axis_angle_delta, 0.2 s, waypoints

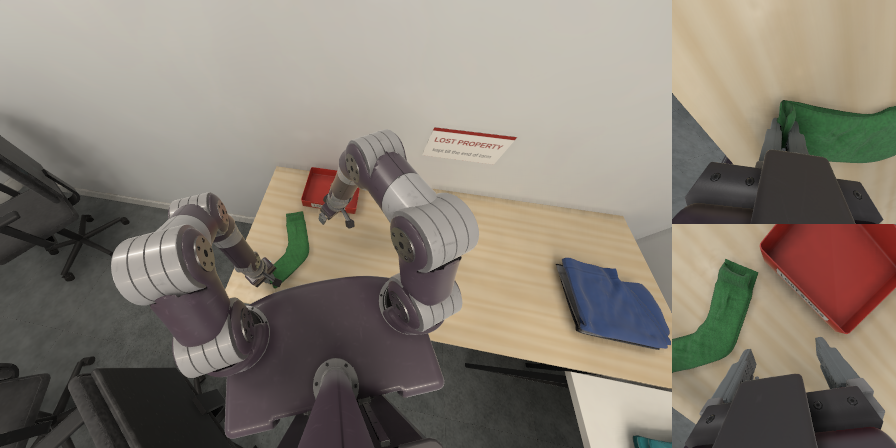R 461 -78 911, 27 11 -96, 53 -84 5, 86. L 290 206 775, 3 -5 -100, 61 -79 6, 12. Base. Camera 6 -12 1665, 47 -9 -88, -18 -98 0

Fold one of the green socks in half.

right position: -1.5 -2.4 0.2; rotation: -0.06 0.09 -0.99 7.0; gripper: 9.0
left position: 0.2 -0.3 -0.4; rotation: 1.00 0.01 0.02 0.5; gripper: 0.6
base: 0.0 0.0 0.0
